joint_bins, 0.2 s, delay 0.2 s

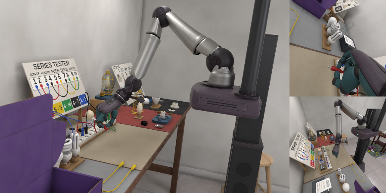R joints 19 61 32 113 -36 -19 -35, 497 174 97, 19 5 -98, 47 87 13, 1, tips 18 35 106, 19 57 108, 6 45 63, -10 43 56, -22 42 51. Torso joints 809. Base. Camera 14 1291 506, 26 -94 -21, -95 -29 9

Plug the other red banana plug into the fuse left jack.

128 126 118 128 119 111 111 0 128 128 128 128 128 128 128 128 128 128 128 128 128 128 128 128 128 128 128
